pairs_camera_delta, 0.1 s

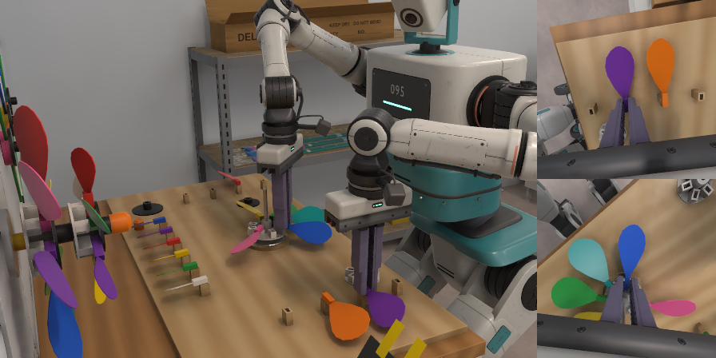R 30 83 1197, 4 94 33, -39 32 -87, 13. L 157 171 966, 3 93 38, -92 17 -35, 8. Base. Camera 533, -4 -94 -33

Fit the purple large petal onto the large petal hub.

R: position x=+0 y=+0 z=+0 | L: position x=+0 y=+0 z=+0 rotation rx=+0.1 ry=-0.2 rz=+0.1 grip=-1 | base forward=+0 left=+0 turn_left=+0.0
